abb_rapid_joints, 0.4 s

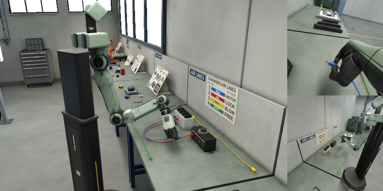R joints 53 7 111 -38 -99 88, 281 -468 108, 21 -28 -94, -83 -55 -2, 1, tips 23 40 129, 25 68 132, 8 53 78, -14 51 69. Torso joints 725. Base. Camera -817 -1240 848, 68 66 -32, 69 -73 -3
MoveAbsJ [52.6,6.9,111.5,-37.7,-98.8,88.2], vmax, fine, tool0;
g_MoveTo 1.4;
Set_thumb [23.0,40.0,128.8];
Set_index [24.6,67.9,131.6];
Set_middle [8.0,53.2,77.5];
Set_ring [-13.6,50.7,69.0];
Set_torso [725.3];
Set_base [0.0,0.0,0.0];

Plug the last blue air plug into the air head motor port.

MoveAbsJ [51.1,12.3,101.7,-30.3,-89.4,77.8], vmax, fine, tool0;
g_MoveTo 0.0;
Set_thumb [24.0,52.5,122.8];
Set_index [26.6,55.3,124.6];
Set_middle [8.0,53.3,78.6];
Set_ring [-13.6,50.9,69.8];
